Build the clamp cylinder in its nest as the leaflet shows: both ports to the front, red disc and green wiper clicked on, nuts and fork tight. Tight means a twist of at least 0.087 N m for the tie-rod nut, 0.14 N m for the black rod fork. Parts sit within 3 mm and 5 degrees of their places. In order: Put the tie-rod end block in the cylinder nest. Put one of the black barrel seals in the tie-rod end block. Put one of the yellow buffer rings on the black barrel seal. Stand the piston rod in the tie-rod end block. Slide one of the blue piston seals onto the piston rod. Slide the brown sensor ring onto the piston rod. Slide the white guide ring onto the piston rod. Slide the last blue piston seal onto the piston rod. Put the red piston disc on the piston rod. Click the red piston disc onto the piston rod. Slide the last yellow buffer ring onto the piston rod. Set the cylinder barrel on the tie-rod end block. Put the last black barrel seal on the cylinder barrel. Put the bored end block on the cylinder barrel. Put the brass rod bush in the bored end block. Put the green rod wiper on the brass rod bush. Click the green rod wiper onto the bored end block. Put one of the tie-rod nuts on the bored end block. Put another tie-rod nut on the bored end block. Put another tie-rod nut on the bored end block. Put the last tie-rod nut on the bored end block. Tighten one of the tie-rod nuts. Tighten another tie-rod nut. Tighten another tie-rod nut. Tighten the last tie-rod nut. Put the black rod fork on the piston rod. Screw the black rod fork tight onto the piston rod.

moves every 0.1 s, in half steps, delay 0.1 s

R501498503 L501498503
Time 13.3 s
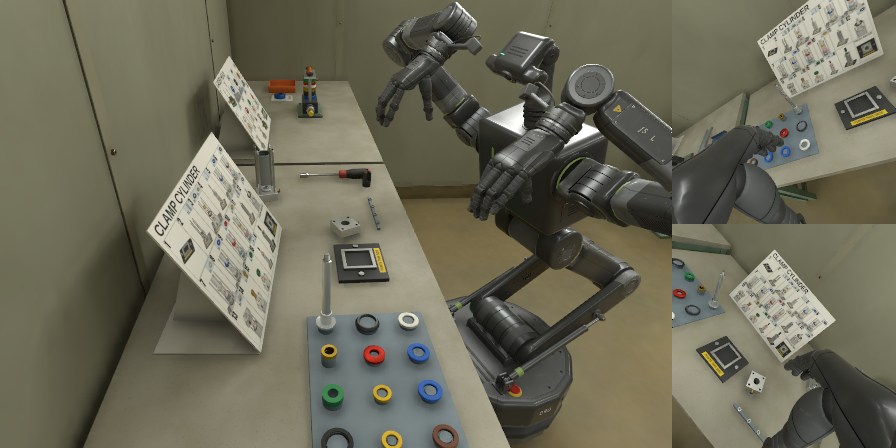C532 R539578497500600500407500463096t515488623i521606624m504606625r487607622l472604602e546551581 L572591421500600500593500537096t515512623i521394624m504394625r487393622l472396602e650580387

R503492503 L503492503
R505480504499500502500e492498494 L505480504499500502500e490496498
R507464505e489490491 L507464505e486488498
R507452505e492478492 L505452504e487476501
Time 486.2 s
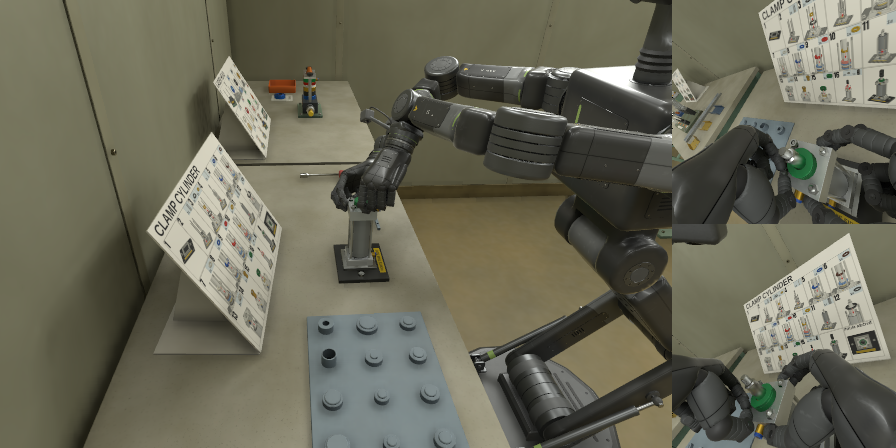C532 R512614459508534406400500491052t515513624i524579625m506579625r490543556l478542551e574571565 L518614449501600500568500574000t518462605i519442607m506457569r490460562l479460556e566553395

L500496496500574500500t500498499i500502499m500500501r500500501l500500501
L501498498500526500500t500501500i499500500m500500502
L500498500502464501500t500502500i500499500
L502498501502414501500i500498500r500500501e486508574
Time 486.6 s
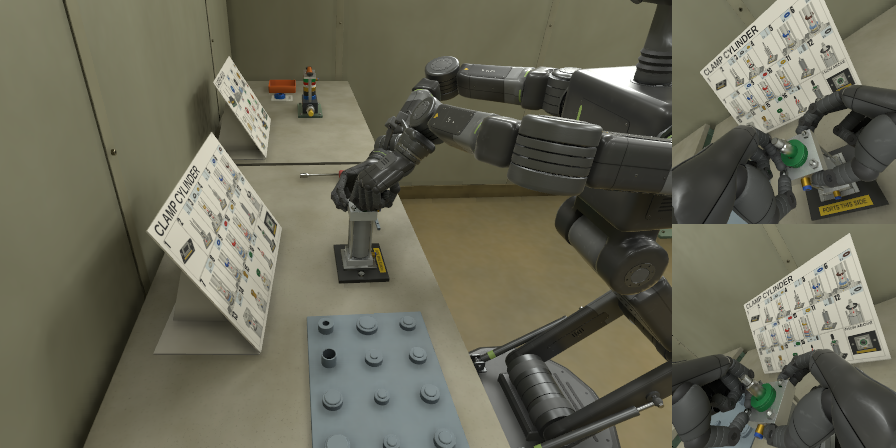C532 R512614459508534406400500491052t515513624i524579625m506579625r490543556l478542551e574571565 L518614448501600500595500530000t518463606i519442607m506457569r490460561l479460555e568551382

L504498502500388500500
L504498502498382499500e490522605
L504500500498396499500
L504498500500418500500i499502501m500500505r500500504l500501504
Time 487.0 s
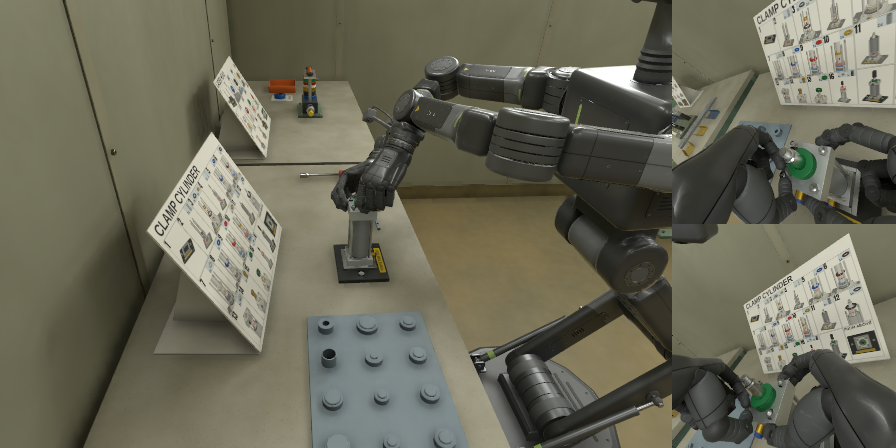C532 R512614459508534406400500491052t515513624i524579625m506579625r490543556l478542551e574571565 L518614449500600501555499583002t518465606i519440607m506456569r491460562l479460556e565554398

L505498498500452500500t500498500i499500500
L503498497500484500500t500495498i500504498m500500502r499499501l500500502
L503498497500524500500t501491496i501507496m500500497r500500497l500500497e500486489
L502498496500556500500t501489494i502509495r500500497l501500497
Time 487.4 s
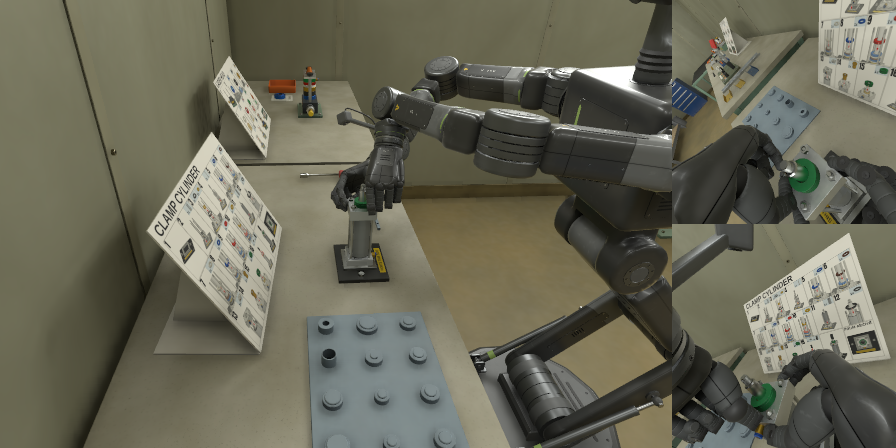C532 R512614459508534406400500491052t515513624i524579625m506579625r490543556l478542551e574570565 L518614449500600500520499598000t518464606i518441607m506457573r490460566l479461559e565558407

L501496494500588500500t501490495m500500497r500500497l501499497
L501496494500608500500t501490495m500500497r500500497l501499498
L500498496502618501500i501508496m500500497l500500498e512476401
L500498496502612501500t501492496i501507497m500500498l500500499
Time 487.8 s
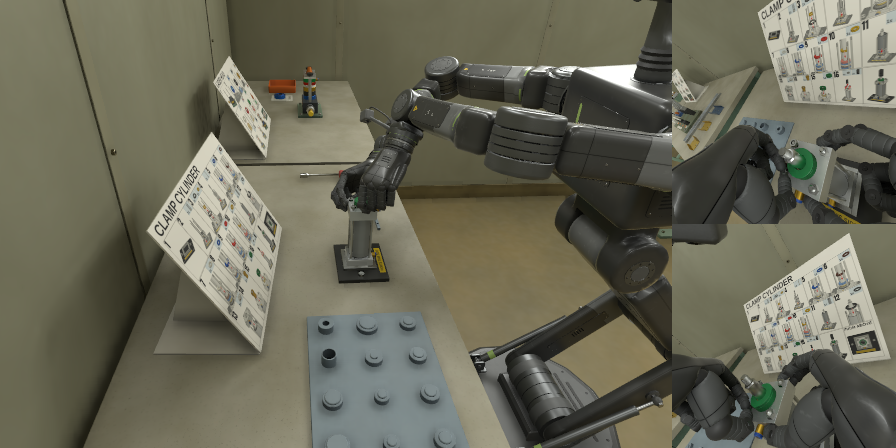C532 R512614459508534406400500491052t515513624i524579625m506579625r490543556l478542551e574571565 L518614449501600500568499573000t518462605i519442606m507457569r490460561l479460556e566553395

L499496497502572501500t500498499i500502499m500500501r500500501
L501498498500524500500t500501500i501500500m500500502l500500501
L502498501500462500500t500502500i500498500
L502498501500414500500
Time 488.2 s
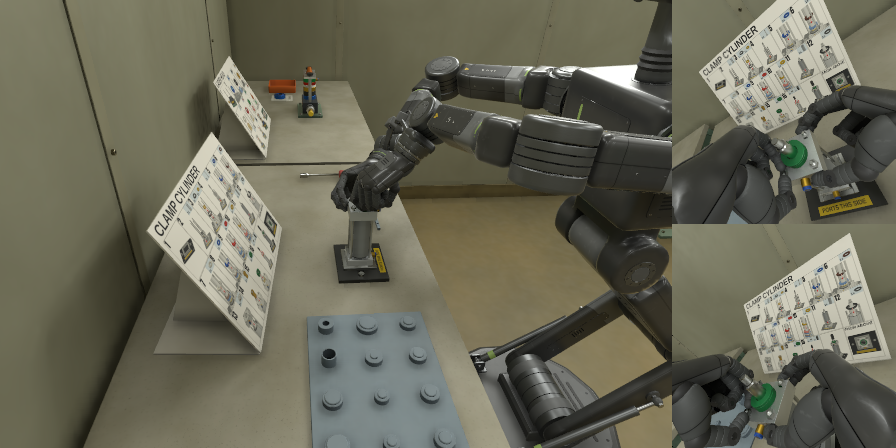C532 R512614459508534406400500491052t515513624i524579625m506579625r490543556l478542551e574571565 L518614448501600500595499530000t518463606i519442607m507457568r490460561l479460555e568551382

L504498502500386500500e485512600
L504498500500382500500
L504496500499396502500
L505498498498416499500i500501501m500500505r500500505l500501504
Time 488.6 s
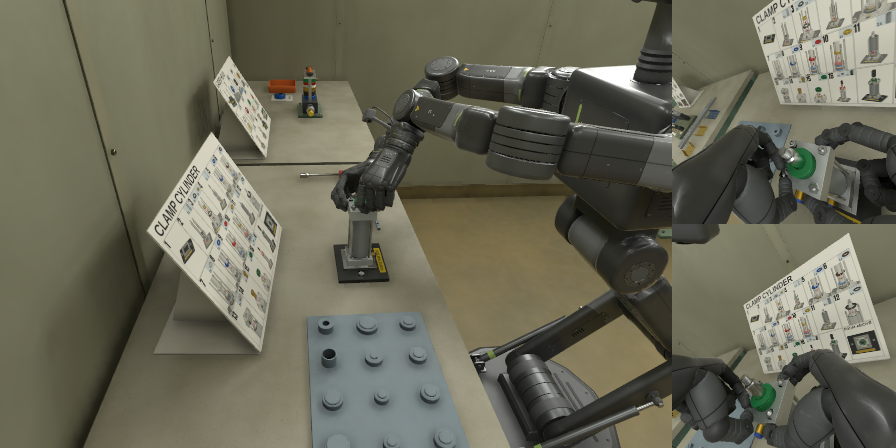C532 R512614459508534406400500491052t515513624i524579625m506579625r490543556l478542551e574571565 L518614449501600501556499583002t518465606i519440607m507457569r490460562l479460555e565554398

L505498498498452499500t500498500i500500501r500500504
L503498497500484500500t500495498i500504499m500500502r500499502l500500502
L503498497500524500500t501491496i501507496m500500497r500500497l501499498
L502498496500556500500t501489494i501509494e500480459
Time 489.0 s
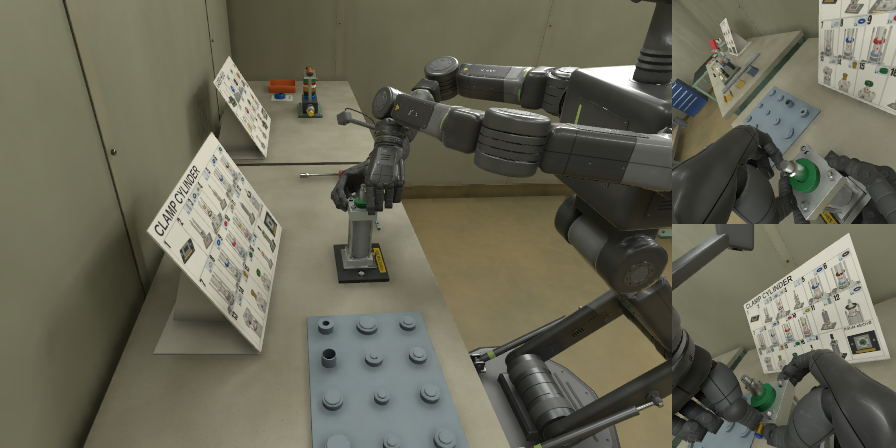C532 R512614459508534406400500491052t515513624i524579625m506579625r490543556l478542551e574571565 L519614449501600500520500598000t518464606i519441608m507457574r490460565l478461559e565557408

L500498496500586500500i502508495m500500497r500500497l501499497
L500498496502608501500t501489495m500500497r500500497l500500498
L498498495502618501500m500500497l500500498e513476399
L498498495502614501500t501492496i501507497
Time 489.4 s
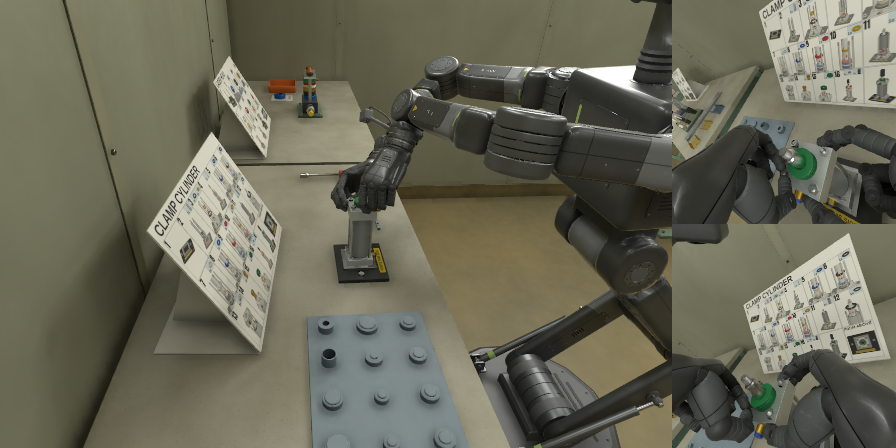C532 R512614459508534406400500492052t515513624i524579625m506579625r490543556l478542551e574571565 L518614449501600500567499574000t518463606i519442607m507457569r491460561l479460556e566553395

L499498497499576502500t501497499i500502499m500500501r500500501l501500500
L501498498499526502500t500501500i499499500m500500502l500500501
L502498501500462500500t500502500i499498500
L502498501503412499500e486506574
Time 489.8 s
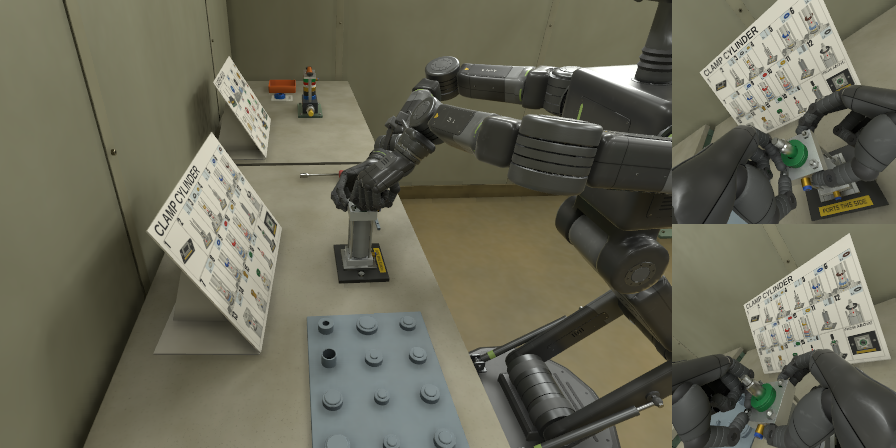C532 R512614459508534406400500492052t515513624i524579625m506579625r490543556l478542551e574571565 L518614448500600499596500530000t518463606i519442607m507457569r491460561l479460555e568551382

L504498502502388501500
L504498502499384502500
L504498500498396499500
L505498498498418499500e500522572
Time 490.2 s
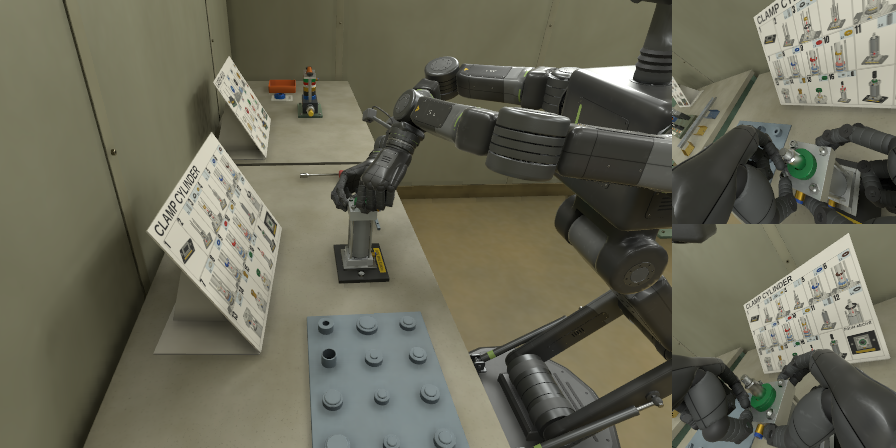C532 R512614459508534406400500491052t515513624i524579625m506579625r490543556l478542551e574571565 L518614449500600501555499583002t518465606i518440607m507457569r491460561l479460556e565554398

L505498498500452500500
L505498498500482500500
hold
hold
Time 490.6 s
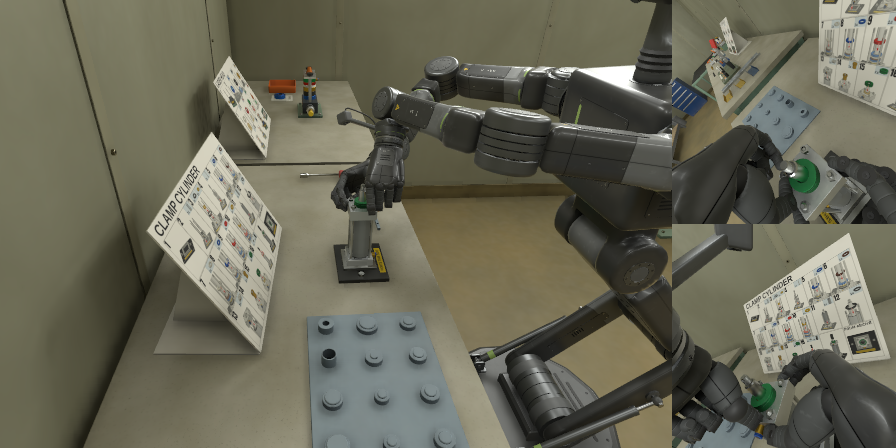C532 R512614459508534406400500491052t515513624i524579625m506579625r490543556l478542551e574571565 L519614449500600500519499598002t518465606i518440607m507457569r491460561l479460556e565557407

hold
Li500501501m499500505r499500505l500501504
L501498498500504500500t500496499i500502500m500500504r499500504
L501498498500526500500t501492497i501506498m500500501r499499501l500500501
L502498496500556500500t501488495i502509495m500500497r500500497l501500497
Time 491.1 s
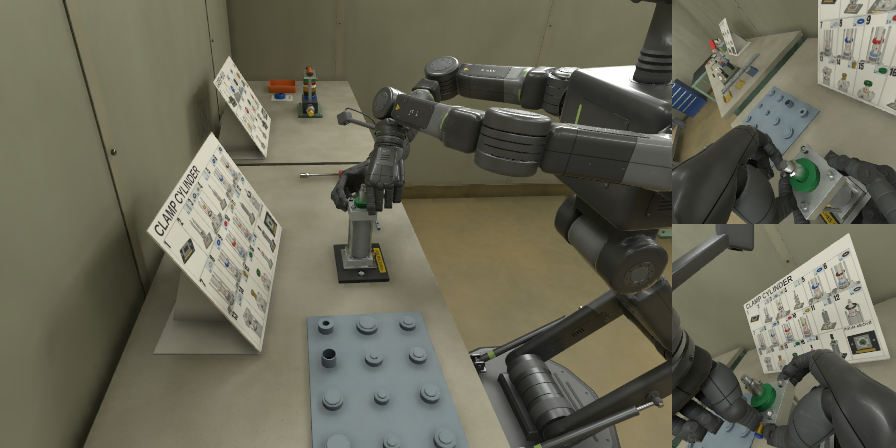C532 R512614459508534406400500491052t515513624i524579625m506579625r490543556l478542551e574571565 L518614449501600500522500598000t518464606i518441607m506457573r490460565l478461559e565557407

L501498494500586500500t501489495i502509495r500500497l501499497e503476427
L501498494502606501500m500500497r500500497l501499498
L500498496502618501500i501509495m500500497r500500497l501499498e513474399
L500498496502614501500t501492496i501507496m500500498r500500498l500500498
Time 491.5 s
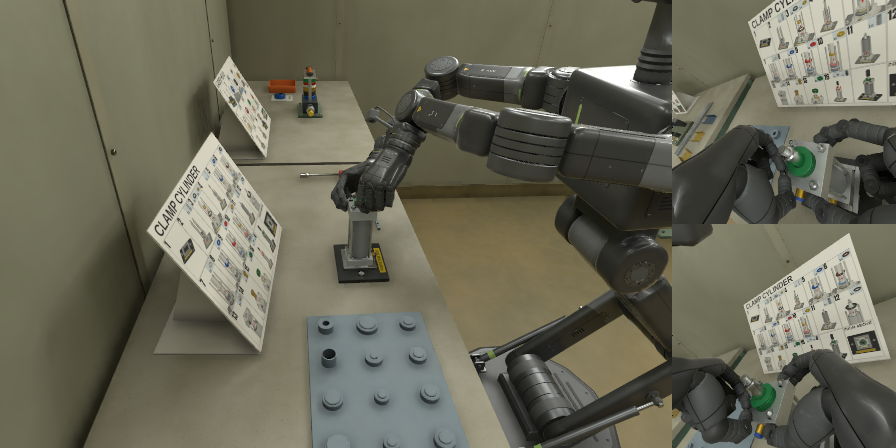C532 R512614459508534406400500491052t515513624i524579625m506579625r490543556l478542551e574571565 L518614449501600500575499566000t518462606i519442607m506457569r490460561l479460556e566553395

L500498496500574500500t500497499i500502499m500500501r500500501l500501500
L501498498500524500500t500501500i501500500r500500502l500501501
L502498501500462500500t500502500i500499500
L502498501502414501500t500502500i500498500l500500501e485508576
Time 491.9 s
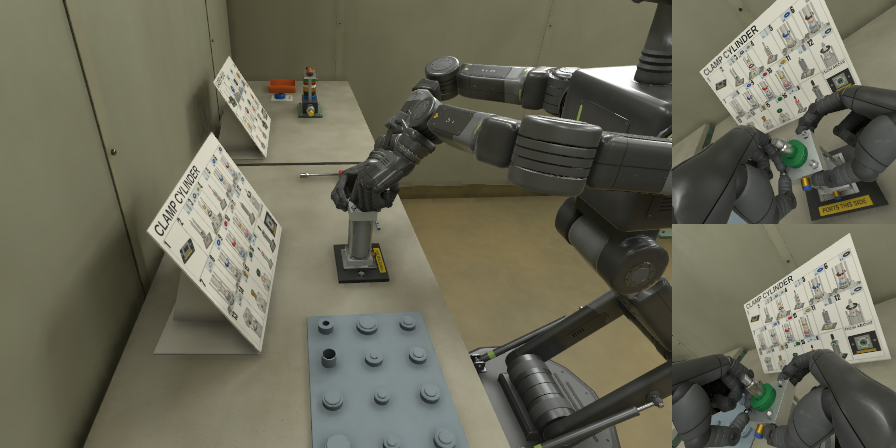C532 R512614459508534406400500492052t515513624i524579625m506579625r490543556l478542551e574571565 L518614448501600500595499532000t518463606i519442607m506457569r490460562l479461555e568552382

L504498502500386500500
L504498502500382500500e490518605
L504498500498396499500
L505498498498416499500i499502501m500500505r500500504l501500504
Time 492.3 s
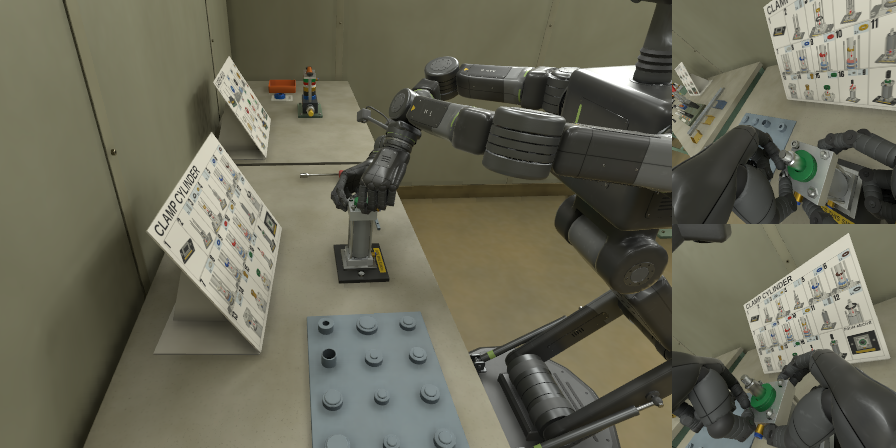C532 R512614459508534406400500491052t515513624i524579625m506579625r490543556l478542551e574571565 L518614449500600501547499588002t518465606i519440607m506457569r490460562l478460556e565554398

L505498498500452500500t500498499i499501500l501500503
L503498497499484502500t500494498i500504498m500499502r500499501l501500501
L503498497499524502500t501490495i502508495m500500497r500500497l500500497
L502498496500558500500t501490495
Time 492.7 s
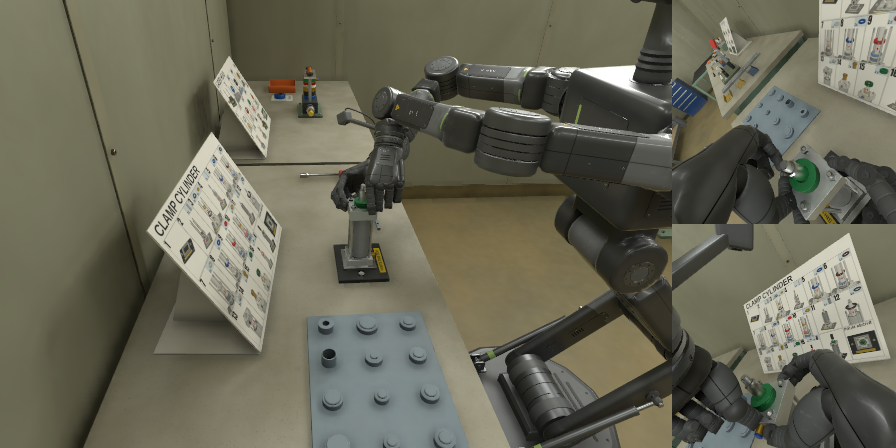C532 R512614459508534406400500491052t515513624i524579625m506579625r490543556l478542551e574571565 L518614449500600500521500598000t518463606i518442607m506457573r490460565l479461558e565557407

L501498494500588500500m500500497r500500497e502474429
L500498496500608500500t501489495i501509496m500500497r500500497l501499498
L498498495500616500500m500500497l501499498
L498498495502612501500t501492496i501507497e517488399
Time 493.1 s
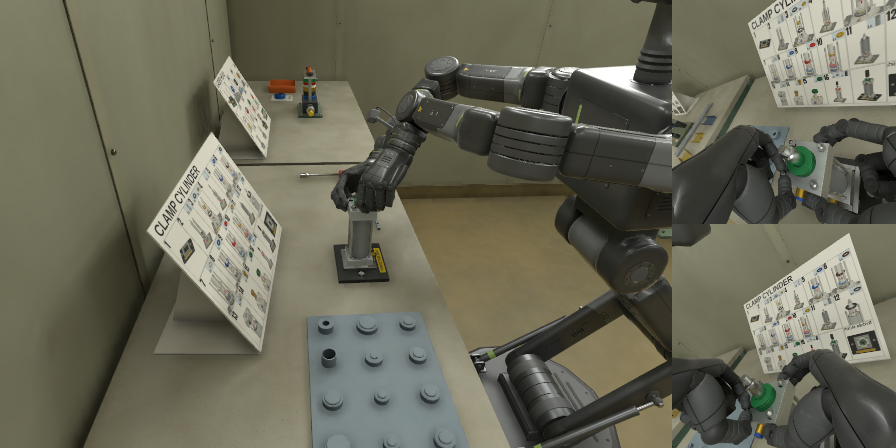C532 R512614459508534406400500491052t515513624i524579625m506579625r490543556l478542551e574571565 L518614449500600500575500566000t518463606i518442607m506457569r490460561l479460555e566553395

L500498496502574501500t500497498i501502498m500500501r500500501l500501501
L501498498500526500500t500500499i501499500m500500502
Rt504537491i497480496m500482495 L502498501500462500500t500502500i500498500
L502498501500414500500i500498500e485508576
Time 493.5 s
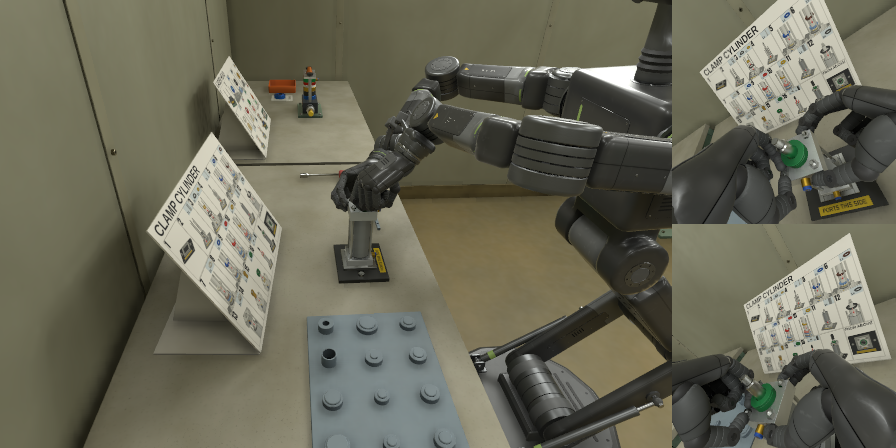C532 R512614459508534406400500492052t515513624i524579625m506579625r490543556l478542551e574571565 L518614448500600500595500532000t518464606i519442607m506457569r490460561l479461555e568551382

L504498502500388500500
L504498502500384500500e489518606
L504498500500396500500
L505498498500416500500i499502501m500500505r500500505l500500504
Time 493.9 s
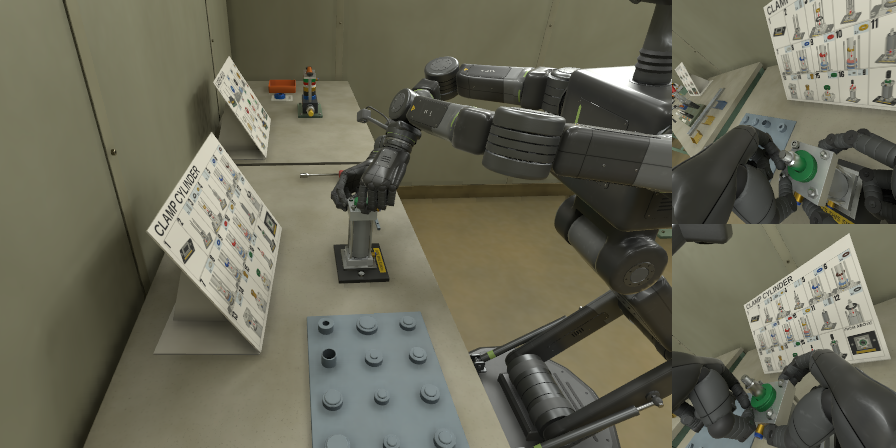C532 R512614459508534406400500491052t515513624i522579625m506579625r490543556l478542551e574571565 L518614449500600501548499588002t518466606i519440607m506457569r490460561l479461556e565554398

L505500498498450499500t500498499i499500500
L503498499498484499500t500494498i500503499m500499502r500499502l500500502
L503498497500524500500t501490496i501507496m500500497r500500497l501499498
L502498496502558501500t502489494i502509495r500500497
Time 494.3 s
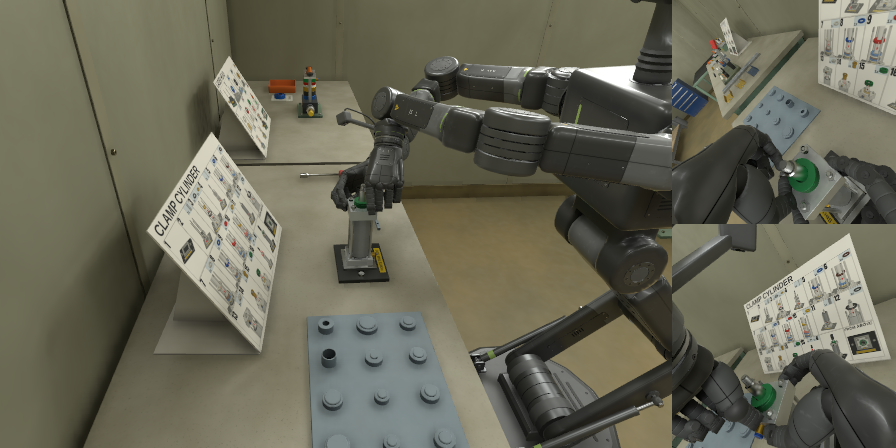C532 R512614459508534406400500491052t515513624i522579625m506579625r490543556l478542551e574571565 L518614449501600500522500598000t518463605i518441607m507457573r490460565l479461559e565557408

L501496494502588501500m500500497r500500497l501499497e501472431
L501498494500608500500t501489494m500500497r500500497l500500498
L498498495499618502500m500500497l500500498
L500496496501612503500t501492496i501507497e516490400
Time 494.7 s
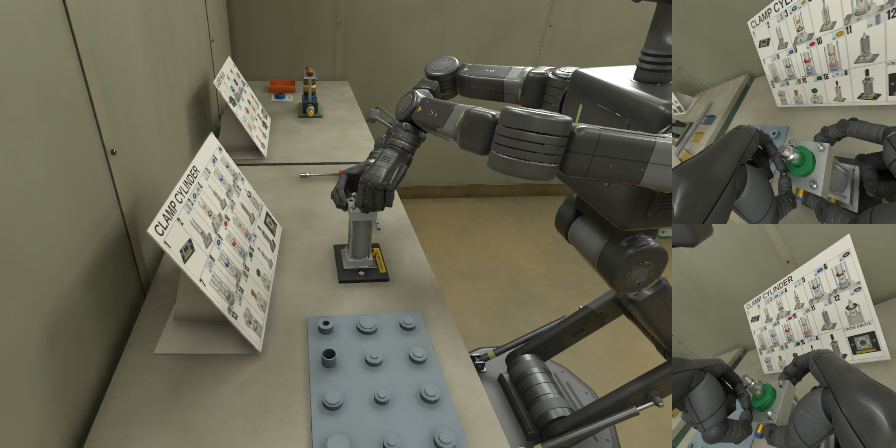C532 R512614459508534406400500491052t515513624i522579625m506579625r490543556l478542551e574571565 L518614449501600500575499566000t518463606i519442607m507457569r491460561l479460555e566553395

L500496496502576501500t500497499i500502499m500500501r500500501l501500500
L501498498500524500500t500501500i500499500m500500502l500500501
L502498501500462500500t500502500
L502498501500414500500i500498500l500500501e485502581
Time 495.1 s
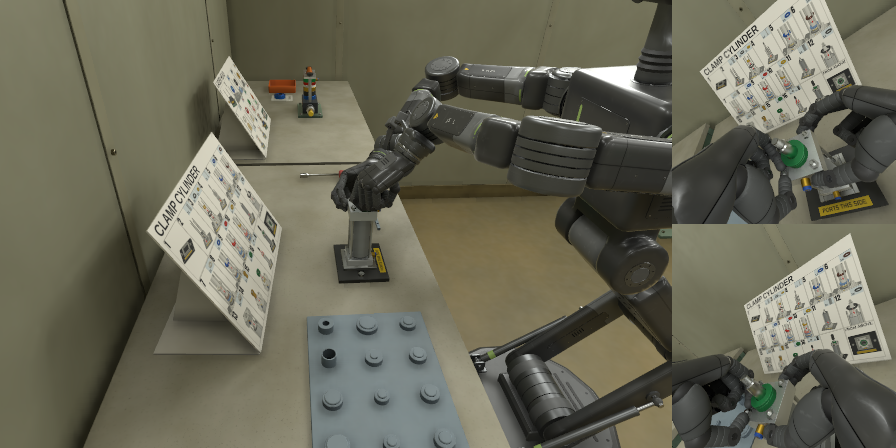C532 R512614459508534406400500491052t515513624i522579625m506579625r490543556l478542551e574571565 L518614448500600500594500533000t518464606i519442607m507457569r491460561l479460555e568552382

L504498502500388500500
L504496502500384500500
L504498500500398500500
L505498498500418500500t500497500i500501501m500500505r499500504l500501504
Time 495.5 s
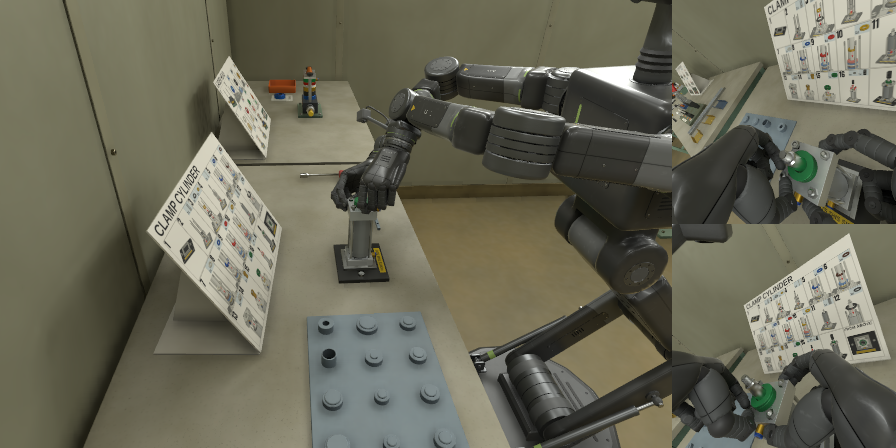C532 R512614459508534406400500491052t515513624i522579625m506579625r490543556l478542551e574571565 L518613449501600501547499588002t518465606i519440607m507457569r491460562l479460556e565554398

L505498498498450499500t500498500i500500501
L504498500498484499500t500495498i500504499m500499502r500499502l500500501
L503498497500524500500t500496498i500503498m500499498r500499498l500499498e499488487
L502498496502558501500m500500497
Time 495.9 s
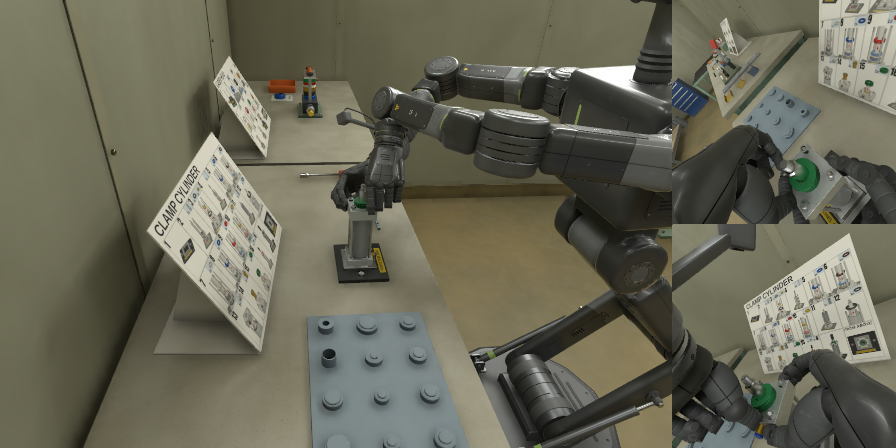C532 R512614459508534406400500491052t515513624i522579625m506579625r490543556l478542551e574571565 L519614449501600500521500598000t518463606i519441607m507457573r490460565l479461559e565558408

L501498494502588501500t500497499m500500497r500500497l500500498
L499498493500608500500t500496498i500503499m500500497l501500498e507472412
L500498496500616500500t501495498r500499498
L500498496501612503500t500496498l500500499
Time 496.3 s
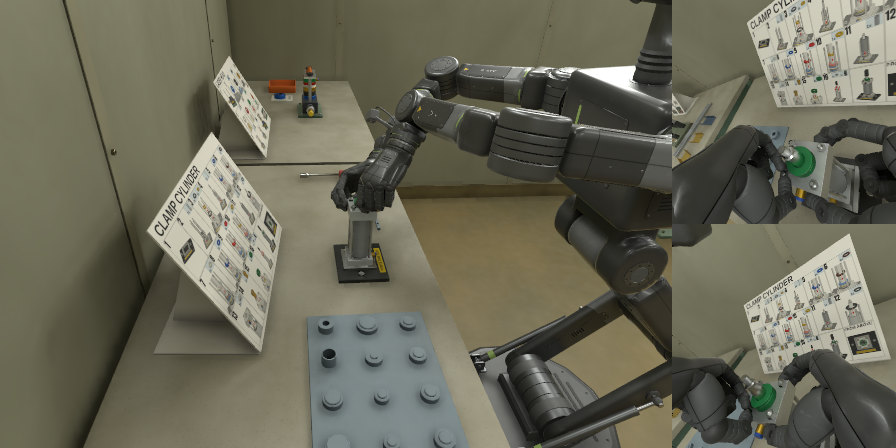C532 R512614459508534406400500491052t515513624i522579625m506579625r490543556l478542551e574571565 L518614449501600500575499566000t518463606i519442607m507456569r490460562l479460556e566553395

L502498496502574501500t500498499i500501499m500500501r500500501l500500501
L501498498502524501500t500501500i500499500
L502498501500462500500t500502500i500498500l500500501e492496538
L502500501500414500500
